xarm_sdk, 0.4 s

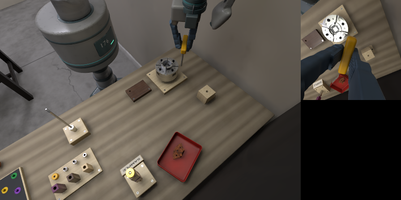R 599 -34 224, -1 -1 -100, 96 28 -1, 16. Base. Camera 721 -476 621, -29 42 -86, 88 47 -7
arm.set_servo_cartesian([598.8, -34.4, 223.8, -179.4, 0.2, 106.2])
arm.set_gripper_position(155)
base.move(0.0, 0.0, 0.0)

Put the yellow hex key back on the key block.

arm.set_servo_cartesian([696.6, -57.0, 222.4, -180.3, 0.4, 76.8])
arm.set_gripper_position(0)
